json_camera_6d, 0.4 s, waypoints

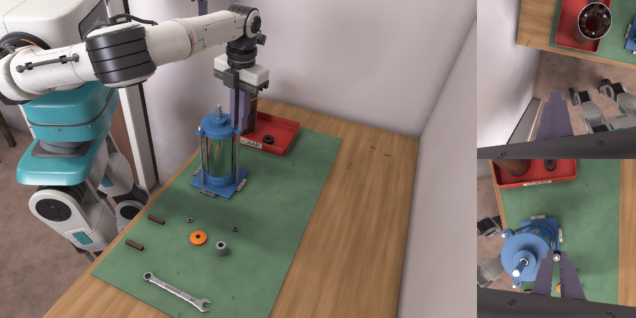R 2 -91 887, -3 76 65, 76 44 -47, 12. L -114 -416 1146, -2 76 65, -9 65 -75, 0. Base. Camera 737, 2 -76 -65
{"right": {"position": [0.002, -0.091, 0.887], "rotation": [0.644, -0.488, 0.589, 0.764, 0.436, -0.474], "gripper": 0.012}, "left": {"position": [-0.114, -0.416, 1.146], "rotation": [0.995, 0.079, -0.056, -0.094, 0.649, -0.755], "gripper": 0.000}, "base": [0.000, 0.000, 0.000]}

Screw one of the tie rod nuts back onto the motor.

{"right": {"position": [0.001, -0.091, 0.887], "rotation": [0.999, 0.037, -0.006, -0.029, 0.648, -0.761], "gripper": 0.000}, "left": {"position": [-0.115, -0.416, 1.146], "rotation": [0.996, 0.074, -0.051, -0.087, 0.649, -0.756], "gripper": 0.000}, "base": [0.000, 0.000, 0.000]}
